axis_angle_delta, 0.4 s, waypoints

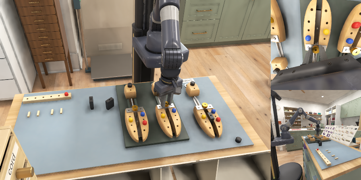R 573 -183 81, 0 0 -100, 21 -98 0, 23. Base. Camera 1218 -551 766, -72 25 -64, 32 95 1

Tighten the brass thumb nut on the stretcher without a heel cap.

position: 0.1 0.0 -0.1; rotation: 0.01 0.00 -1.00 52.4; gripper: 1.4
base: 0.0 0.0 0.0
